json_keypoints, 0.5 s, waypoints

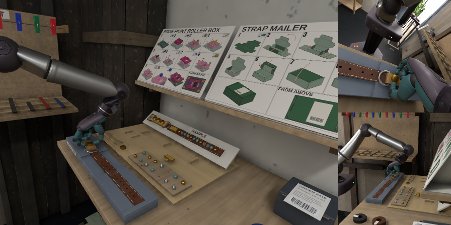R 480 66 34, 1 0 -100, -94 35 -1, 13, tips 17 27 106, 18 66 108, 6 43 73, -10 40 64, -22 39 58. Base. Camera 207 -605 402, 69 66 -30, 71 -70 8
{"arm": {"points": [479.3, 65.5, 154.4, 495.5, 60.2, 34.5, 464.7, 71.6, 34.3], "thumb": [17.2, 27.0, 106.5], "index": [17.8, 66.4, 107.5], "middle": [6.0, 43.5, 73.5], "ring": [-9.9, 39.8, 64.2], "little": [-21.8, 39.1, 58.4]}, "base": [0.0, 0.0, 0.000]}

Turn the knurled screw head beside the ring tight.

{"arm": {"points": [478.6, 66.5, 155.0, 494.9, 71.3, 35.1, 463.0, 61.7, 35.0], "thumb": [17.1, 27.2, 106.5], "index": [17.8, 65.8, 107.5], "middle": [5.7, 43.5, 73.6], "ring": [-9.9, 39.5, 65.5], "little": [-20.7, 39.1, 59.8]}}
